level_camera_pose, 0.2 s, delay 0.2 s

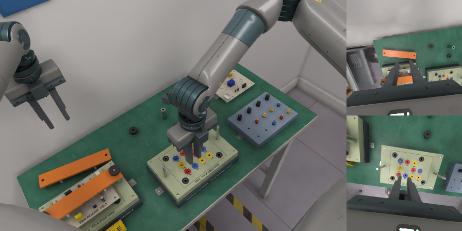R 8 696 415, 0 100 0, 79 0 61, 20. L -363 559 468, 0 100 0, 79 0 61, 35. Base. Camera 819, -6 77 64, 100 7 0
R502674354500600500579500561020 L409640367500600500579500561035 B500500500

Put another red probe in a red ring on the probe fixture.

R528666375500600500579500561020 L410640367500600500579500561035
